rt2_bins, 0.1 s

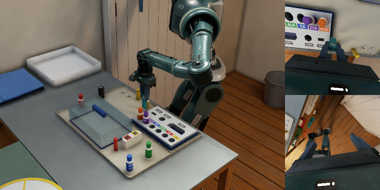R 306 -294 350, 0 0 -100, 0 -100 0, 110. L 302 312 110, 1 0 -100, 54 -84 1, 25. Base. Camera 353 1710 985, -3 -85 -53, -100 3 0

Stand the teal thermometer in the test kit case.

0 128 128 128 128 128 128 0 119 134 127 128 128 134 210 128 128 128
